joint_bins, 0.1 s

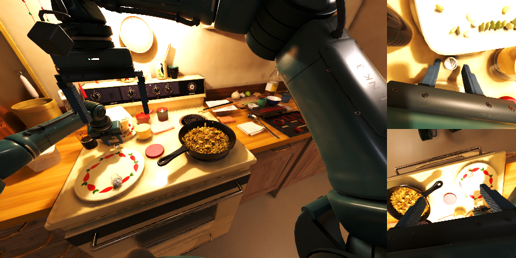R joints 130 4 -99 72 -50 97 -112, 415 39 304, 0 0 -100, 0 100 0, 110. L joints 85 16 -84 47 73 -73 33, 691 158 37, 34 -1 -94, 0 -100 1, 43. Torso joints 402. Base. Head -20 34. Camera 113 -30 434, 78 -28 -56, -34 -94 0

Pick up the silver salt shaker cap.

128 128 128 128 128 128 128 255 127 127 128 126 128 129 127 101 128 128 128 128 128 128
